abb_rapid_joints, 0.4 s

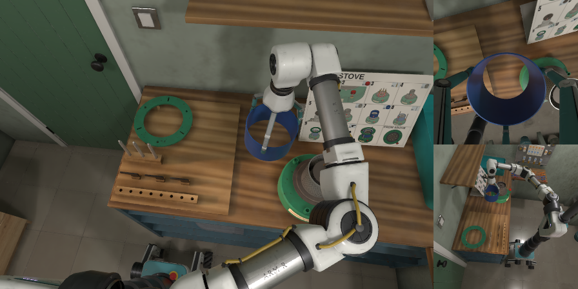R joints 86 62 -71 78 -96 104 -33, 559 -409 1136, 0 0 -100, -67 -74 0, 156, tips 0 -84 200, 72 43 200, -74 43 200. Torso joints 463. Base. Camera 109 -331 1893, 44 10 -89, 14 -99 -4
MoveAbsJ [85.9,61.9,-71.3,78.2,-95.5,103.9,-32.7], vmax, fine, tool0;
g_MoveTo 156.1;
Set_thumb [0.0,-83.6,200.1];
Set_index [72.4,43.1,199.8];
Set_middle [-73.7,43.3,199.8];
Set_torso [462.6];
Set_base [0.0,0.0,0.0];

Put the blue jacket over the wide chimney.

MoveAbsJ [90.2,70.6,-69.1,74.8,-96.1,109.9,-45.0], vmax, fine, tool0;
g_MoveTo 141.3;
Set_thumb [0.0,-73.9,202.4];
Set_index [55.6,34.6,202.8];
Set_middle [-56.9,34.7,202.9];
Set_base [0.0,-0.1,0.0];
